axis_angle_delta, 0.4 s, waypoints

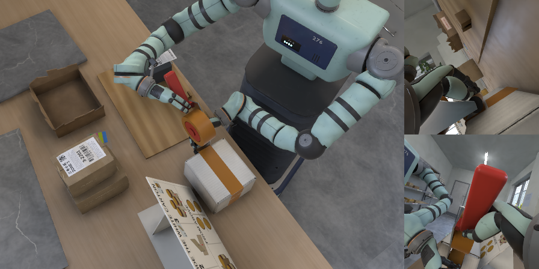R 443 -187 230, -36 69 -62, 30 72 62, 16, tips 10 23 104, 18 51 106, 3 53 105. L 460 -116 69, 88 33 -34, -35 94 0, 0, tips 11 -41 102, 19 -38 104, 3 -42 106. Base. Camera 998 182 1282, -42 -23 -88, -60 80 8

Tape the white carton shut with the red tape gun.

right position: 1.2 3.8 1.9; rotation: -0.96 0.28 -0.01 15.1; gripper: 0.1; thumb: 0.8 3.4 -1.5; index: -0.2 -2.3 -1.1; middle: 0.1 -1.0 -0.4
left position: 0.1 0.2 0.2; rotation: -0.22 -0.79 0.58 0.1; thumb: 0.2 0.0 0.0; index: -0.1 0.4 -0.2; middle: 0.1 0.4 -0.2
base: 0.0 0.0 0.0
